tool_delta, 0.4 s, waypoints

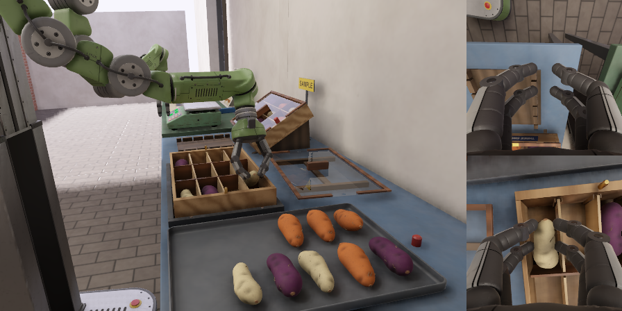R 43 318 824, 8 90 -43, -99 3 -14, 18, tips 19 -15 146, 18 19 146, -18 22 147, -18 -23 147. L -326 256 1471, 0 100 0, -19 0 98, 19, tips 19 17 146, 18 -17 146, -18 -17 146, -18 16 147. Base. Camera 398, -1 31 95, 100 4 0

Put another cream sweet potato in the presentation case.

R495500497500500500514t500490501i500506500m500505500r500495500 L501499500500500500499t500500500i500499500m500499500r500500500 B500501500
